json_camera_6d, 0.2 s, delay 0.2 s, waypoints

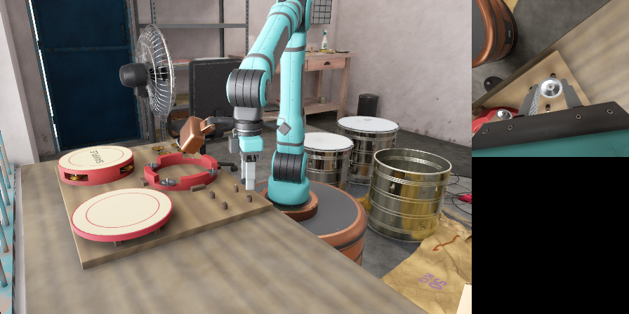R 30 57 844, 1 93 36, 16 35 -92, 42. Camera 424, 0 -94 -35
{"arm": {"position": [0.030, 0.057, 0.844], "rotation": [0.987, -0.062, 0.146, 0.159, 0.352, -0.922], "gripper": 0.042}}

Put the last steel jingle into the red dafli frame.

{"arm": {"position": [-0.025, 0.011, 0.915], "rotation": [0.989, -0.063, 0.137, 0.151, 0.353, -0.923], "gripper": 0.039}}
